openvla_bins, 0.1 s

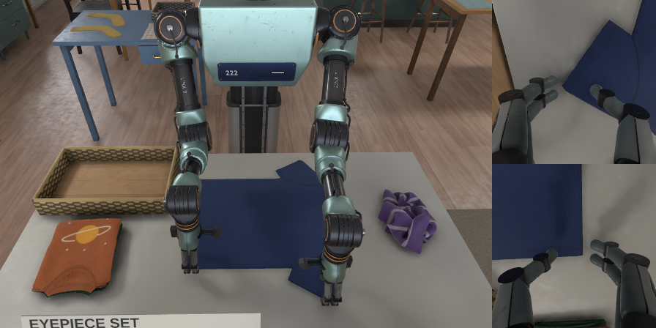R -145 260 973, 0 75 66, 1 66 -75, 47, tips 0 -33 145, 12 31 146, -12 31 146. L 206 318 907, 0 75 66, -1 -66 75, 47, tips 0 33 145, 12 -31 147, -12 -31 147. Base. Camera 872, 0 -75 -66

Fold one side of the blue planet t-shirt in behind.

128 130 130 128 128 128 95 128 128 128 128 128 128 128 128 128 128 130 129 128 128 128 95 128 128 128 128 128 128 128 128 128 128 128 128
